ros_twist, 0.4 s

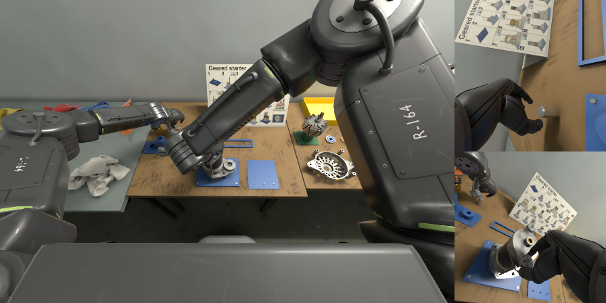R 385 59 207, 0 0 -100, 95 -31 0, 12, tips 13 22 104, 13 56 105, 5 38 53, -8 36 47, -18 35 43. L 665 252 67, 23 29 -93, -79 62 0, 21, tips 13 -16 104, 13 -63 106, 5 -37 63, -8 -34 56, -18 -33 50. Base. Head 0 56. Camera 126 2 628, 56 0 -83, 0 -100 0

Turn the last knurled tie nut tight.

right_twist: {linear: {x: 0.001, y: 0.000, z: -0.002}, angular: {x: 0.00, y: 0.00, z: 0.00}}
right_gripper: {position: 0.016}
right_thumb: {thumb_x: 0.000, thumb_y: -0.025, thumb_z: 0.001}
right_index: {index_x: -0.001, index_y: 0.025, index_z: 0.002}
right_middle: {middle_x: 0.000, middle_y: 0.000, middle_z: -0.003}
right_ring: {ring_x: 0.000, ring_y: 0.000, ring_z: 0.000}
right_little: {little_x: -0.001, little_y: 0.000, little_z: -0.002}
left_twist: {linear: {x: 0.000, y: 0.000, z: 0.000}, angular: {x: 0.00, y: 0.00, z: 0.00}}
left_gripper: {position: 0.021}
left_thumb: {thumb_x: 0.000, thumb_y: 0.000, thumb_z: 0.000}
left_index: {index_x: 0.000, index_y: 0.000, index_z: 0.000}
left_middle: {middle_x: 0.000, middle_y: 0.000, middle_z: 0.000}
left_ring: {ring_x: 0.000, ring_y: 0.000, ring_z: 0.000}
left_little: {little_x: 0.000, little_y: 0.000, little_z: 0.000}
cmd_vel: {linear: {x: 0.000, y: 0.000}, angular: {z: 0.000}}
head: {pan: 0.00, tilt: 0.00}
